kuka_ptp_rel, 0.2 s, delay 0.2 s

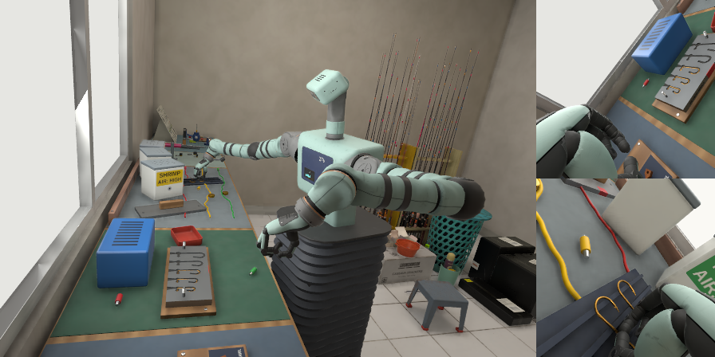R joints 7 68 29 33 120 -91 -53, 307 -745 13, 1 0 -100, 97 25 1, 0, tips 15 33 90, 16 43 91, 6 37 59. L joints 34 99 -20 105 119 -64 13, 489 398 217, 0 0 -100, -91 43 0, 1, tips 15 -29 90, 15 -50 92, 5 -36 62. Torso joints 220. Base. Camera 819 903 569, -48 -83 -29, -88 46 12

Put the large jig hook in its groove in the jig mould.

R: PTP_REL {A1 -0.31, A2 0.09, A3 0.12, A4 0.54, A5 0.12, A6 -0.07, A7 0.47}
R: SET_thumb({thumb_x -0.4, thumb_y -0.9, thumb_z 0.2})
L: PTP_REL {A1 0.09, A2 -0.07, A3 -0.04, A4 -0.02, A5 -0.05, A6 -0.08, A7 0.06}
L: GRIP(1.0)
